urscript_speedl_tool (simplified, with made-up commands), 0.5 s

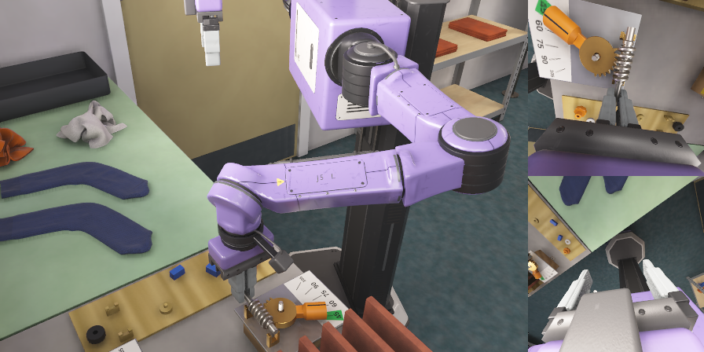R -110 385 989, 0 100 0, -18 0 98, 94. L -34 646 569, 0 100 0, -83 0 -56, 9. Base. Camera 749, 0 58 81, 100 0 0

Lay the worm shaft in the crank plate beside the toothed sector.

right: speedl(in_tool([0.000, 0.000, 0.000, 0.00, 0.00, 0.00]), a=5)
right: rq_move(0)
left: speedl(in_tool([0.000, 0.000, 0.018, 0.00, 0.00, 0.00]), a=5)
left: rq_move(255)
set_base([0.000, 0.000, 0.000])
